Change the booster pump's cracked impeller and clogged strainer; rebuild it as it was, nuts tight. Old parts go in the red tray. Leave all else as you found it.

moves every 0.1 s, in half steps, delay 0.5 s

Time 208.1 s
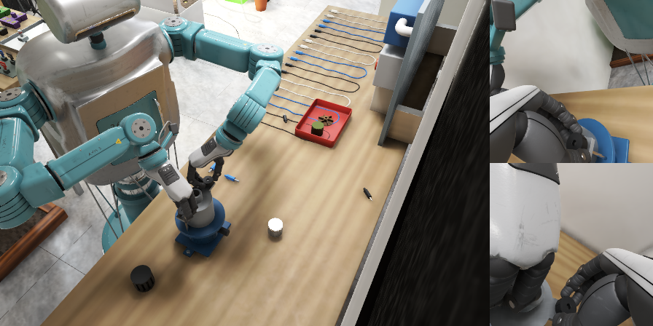C548 R453690384500600499565499424021t515528624i522564625m504564626e378645360 L466690407500600500595500531020t516471624i522436626m503436625e505654480

R500500500503486501500 L500500500500486500500
R498500501503444501500i499501500 L500500500500444500500
R498500501503406501500 L500500500500406500500
R496500501500396500500m501500500 L499498498498396501500e525466560
R498500497501400497500e444502491 L498500494498400501500m499497501
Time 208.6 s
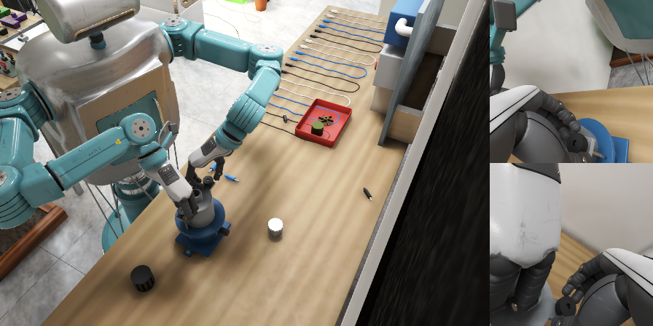C548 R453690384500600499565499424029t515524624i522568625m503569625e377645360 L466690407500600500595499532030t515475624i522430626m503431625e505654479

R499500496501404497500 L502502492500404500500
R499498496502406499500 L498504497501406502500m499496501e499490498
R499498498502404499500i500501500 L497500499500404500500m499499500e494520476
R500500500501400497500 L499498498498398501500
R499502498499396498500m500499499 L502498496500394500500i500502499m500501499
